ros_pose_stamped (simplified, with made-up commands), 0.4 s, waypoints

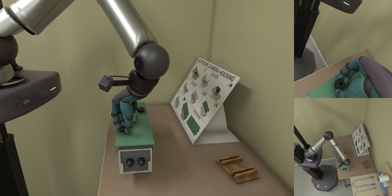R 420 20 163, 0 0 -100, -73 68 0, 18, tips 15 30 124, 24 64 125, 6 61 125, -10 42 56, -22 42 51. Base. Camera 586 -491 455, -18 92 -35, 98 19 0
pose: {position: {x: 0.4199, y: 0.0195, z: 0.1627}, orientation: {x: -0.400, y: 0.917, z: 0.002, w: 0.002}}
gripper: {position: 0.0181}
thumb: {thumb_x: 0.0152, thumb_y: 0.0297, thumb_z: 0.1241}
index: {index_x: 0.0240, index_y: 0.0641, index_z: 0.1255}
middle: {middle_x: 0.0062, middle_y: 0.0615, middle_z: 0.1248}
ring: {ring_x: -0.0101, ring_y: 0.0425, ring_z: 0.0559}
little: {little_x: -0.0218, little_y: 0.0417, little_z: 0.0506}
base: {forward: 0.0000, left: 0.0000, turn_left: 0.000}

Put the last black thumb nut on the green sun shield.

pose: {position: {x: 0.4185, y: 0.0210, z: 0.1626}, orientation: {x: -0.400, y: 0.917, z: 0.006, w: 0.000}}
gripper: {position: 0.0350}
thumb: {thumb_x: 0.0151, thumb_y: 0.0173, thumb_z: 0.1239}
index: {index_x: 0.0242, index_y: 0.0764, index_z: 0.1253}
middle: {middle_x: 0.0062, middle_y: 0.0738, middle_z: 0.1250}
ring: {ring_x: -0.0106, ring_y: 0.0419, ring_z: 0.0564}
little: {little_x: -0.0216, little_y: 0.0412, little_z: 0.0526}
